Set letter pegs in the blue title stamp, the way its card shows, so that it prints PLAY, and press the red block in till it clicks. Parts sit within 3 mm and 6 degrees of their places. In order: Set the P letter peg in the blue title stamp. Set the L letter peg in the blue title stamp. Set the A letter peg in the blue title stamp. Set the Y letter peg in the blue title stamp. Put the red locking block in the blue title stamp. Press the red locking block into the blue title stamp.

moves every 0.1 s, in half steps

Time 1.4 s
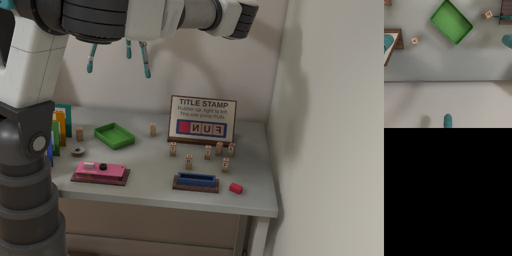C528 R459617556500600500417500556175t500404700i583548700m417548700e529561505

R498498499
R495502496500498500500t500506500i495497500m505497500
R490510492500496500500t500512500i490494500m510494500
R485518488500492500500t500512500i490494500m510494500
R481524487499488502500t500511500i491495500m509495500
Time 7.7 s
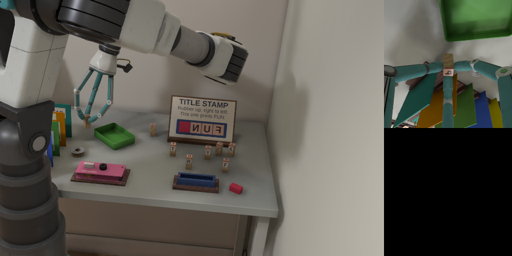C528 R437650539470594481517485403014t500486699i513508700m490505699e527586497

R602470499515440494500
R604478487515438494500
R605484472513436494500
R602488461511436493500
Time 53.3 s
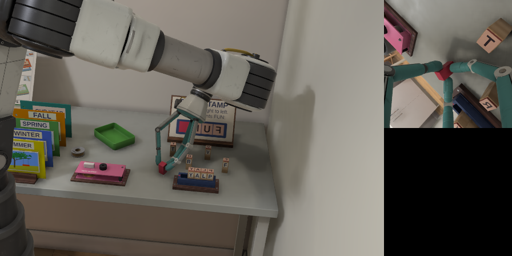C528 R495664501460577451591540489016t500483699i509505697m485509699e534581451

Rt500496500i506504501m496502500
Ri507504501
Rt500497500i506504501
Ri504502501
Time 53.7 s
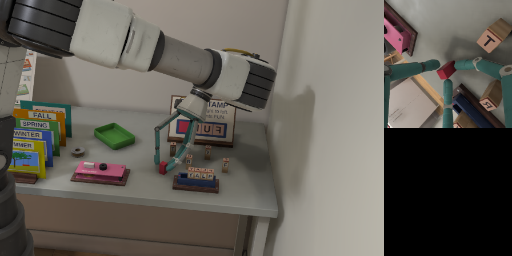C528 R495664500460577451591540489028t500479699i516510698m482511699e534581451

R496496499503502499500
R496494494509512486500
R493490489517522474500
R490486486524532466500
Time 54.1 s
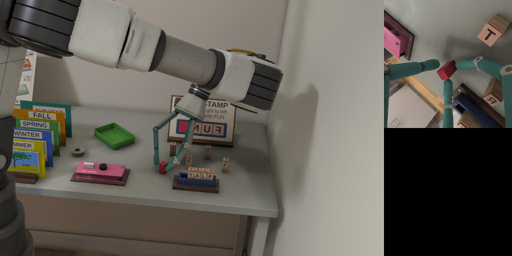C528 R495664500464583458593533485029t500478699i518510699m481511699e536580447

R488486485527536463500
R486486487528538461500e531464426
R485488489528538461500
R484490490528536461500
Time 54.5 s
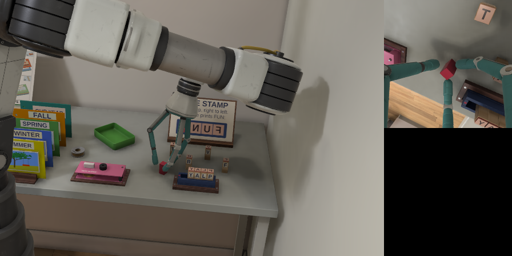C528 R494663499477595479594516469029t500478699i518510699m481511699e542574435

R484494492528536461500
R485494495528538461500
R486496497526536462500
R488496498518526472500
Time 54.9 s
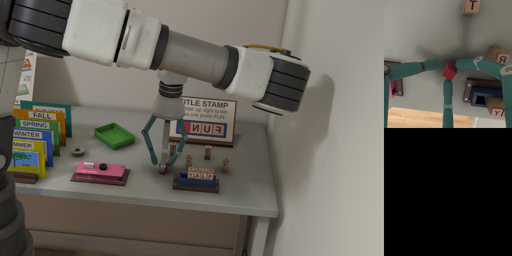C528 R494663500494600495588503453029t500478699i518510699m481511699e543572430

hold
R496498501504506495500
hold
hold
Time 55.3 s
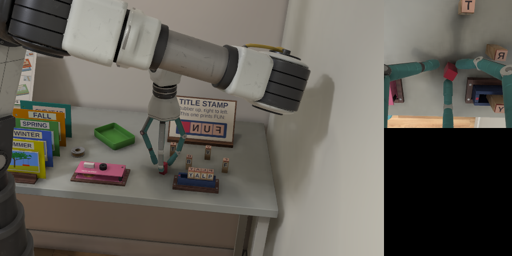C528 R493663500500600500585500448029t500478699i518510699m481511699e543572430

hold
Rt500504500i497498500m504498500
hold
Rt500504500m504498500
Rt500504500i497498500m504497500
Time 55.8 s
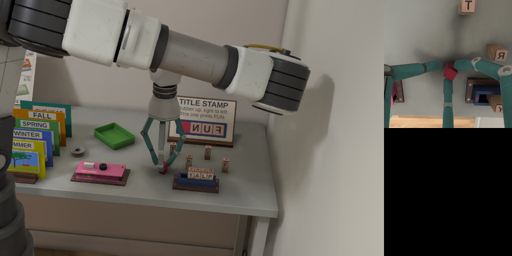C528 R493663500500600500585500448022t500483699i515508699m485509699e543572430

Rt500504500
Ri497498500
Rt500501499i496499499m504498498
Rt500502499i494498498m507497497
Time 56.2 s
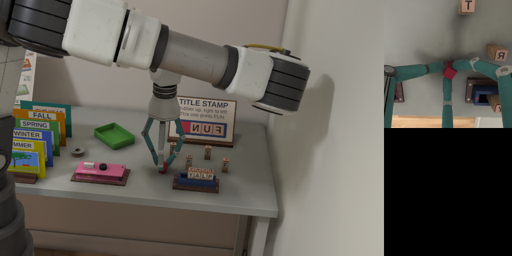C528 R493663500500600500585500448016t500486699i514507699m487507700e543572430

Rt500504499i493497498m508496498
hold
Rm507498498
hold
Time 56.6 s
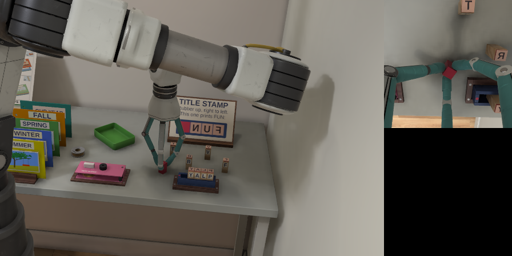C528 R493663500500600500585500448013t500489698i513506699m488505699e543572430

R498484499500498500500
R501464498498494499500m507498498
R510446489496484501500
R527442476489472501500
